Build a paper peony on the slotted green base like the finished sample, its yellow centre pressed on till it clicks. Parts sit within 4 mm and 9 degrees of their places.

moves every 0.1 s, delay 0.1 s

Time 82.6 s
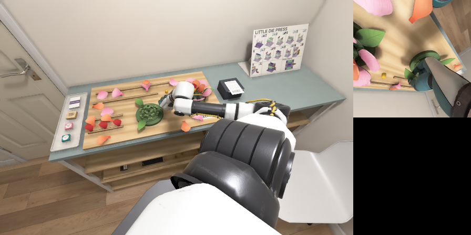C553 R486644394455527585481590461000t515544623i516559624m507545564r490543557l478541552e575594319 E447553

R498498490521480488500
R498500490521480487500
R498508490520482488500
R499517492517485490500
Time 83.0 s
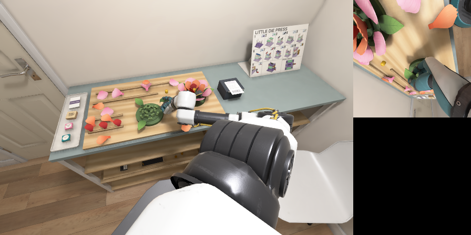C553 R485644390436513575505599487000t515544623i516559624m507545564r490543557l478541552e577599312 E447553

R499522495510491494500
R498522498504497498500
R498514500
hold
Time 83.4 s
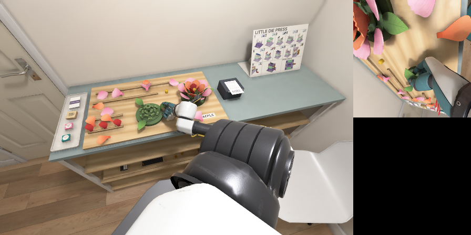C553 R485653388430509571510599497000t515544623i516559624m507545564r490543557l478541552e573609303 E447553

hold
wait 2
Rt500502500
hold
hold
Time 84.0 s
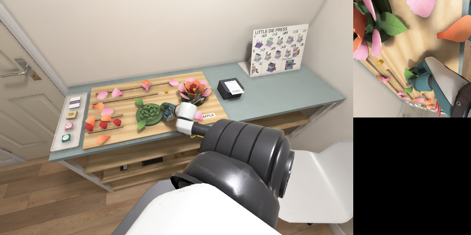C553 R485653388431509571510599497000t515544623i516559624m507545564r490543557l478541552e573609303 E447553

Rt500503499
R499499500i501496499
hold
hold
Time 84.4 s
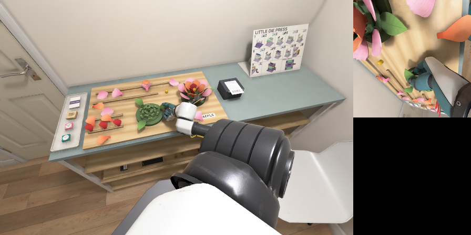C553 R485653389431509571510599497000t515545623i516558624m507545564r490543557l478541552e573609303 E447553

R499500500503500500500
R499502500505499500500
R499504499
R499502499
